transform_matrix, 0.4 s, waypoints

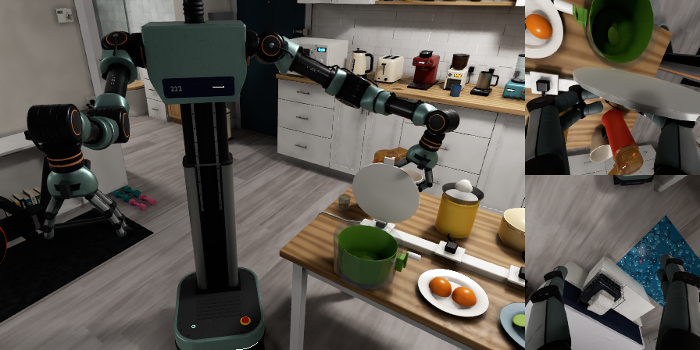R 656 -237 413, 0 0 -100, 0 100 0, 126, tips 0 -75 146, 12 74 147, -12 74 147. L 368 644 291, -15 -23 -96, -53 -80 27, 24, tips 0 21 129, 12 -20 131, -12 -20 131. Camera 1324 54 858, -88 11 -46, 13 99 -1
right matrix: -1.000 0.001 -0.002 0.656 0.001 1.000 -0.003 -0.237 0.002 -0.003 -1.000 0.413; gripper: 0.126; thumb: 0.000 -0.075 0.146; index: 0.012 0.074 0.147; middle: -0.012 0.074 0.147
left matrix: 0.833 -0.534 -0.146 0.368 -0.553 -0.800 -0.232 0.644 0.007 0.274 -0.962 0.291; gripper: 0.024; thumb: 0.000 0.021 0.129; index: 0.012 -0.020 0.131; middle: -0.012 -0.020 0.131

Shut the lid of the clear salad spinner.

right matrix: -1.000 0.000 -0.001 0.656 0.000 1.000 -0.001 -0.237 0.001 -0.001 -1.000 0.413
left matrix: 0.956 -0.293 -0.032 0.415 -0.292 -0.929 -0.226 0.601 0.036 0.226 -0.974 0.280; index: 0.012 -0.020 0.130; middle: -0.012 -0.020 0.130
